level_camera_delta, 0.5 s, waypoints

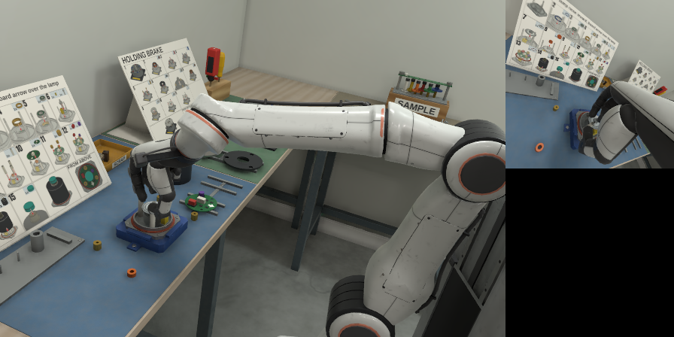R -145 527 795, -5 100 6, -62 -8 78, 11, tips 25 43 154, 25 90 156, 9 62 105, -14 57 94, -30 56 84. Base. Camera 1489, 6 45 89, 99 -14 0

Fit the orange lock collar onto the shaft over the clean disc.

R496574414500500499501t499501500i500500500m500500500r500500500l500500500 B500500500
